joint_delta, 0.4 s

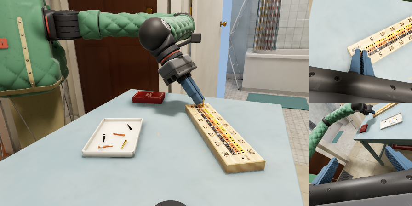R joints 50 35 -22 120 -73 78 1, 647 -86 1058, -4 92 -39, 93 -11 -36, 110. L joints 85 71 -87 111 -130 82 -100, 801 530 840, 49 38 -78, 60 -80 -1, 4. Torso joints 483. Camera 1279 231 1038, -88 32 -35, 35 93 -3

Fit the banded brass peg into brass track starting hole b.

L499501500501500500501514
